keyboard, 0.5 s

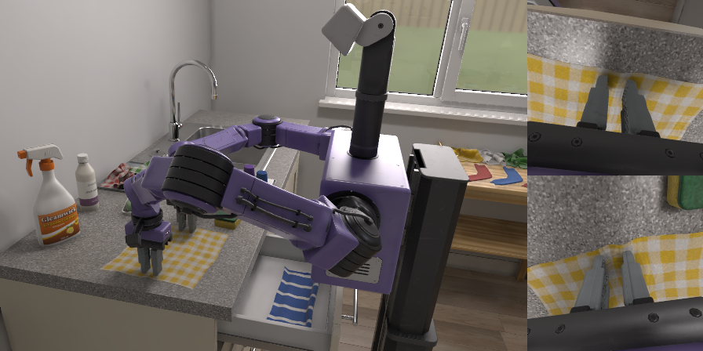R -191 628 1030, 1 100 0, 96 -1 -26, 20. L -245 627 834, 0 100 -1, -97 0 26, 20. Base. Camera 1555, 2 41 91, 100 -4 0

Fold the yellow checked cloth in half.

R> a1 r9 w1 z32 L> a1 r9 z32
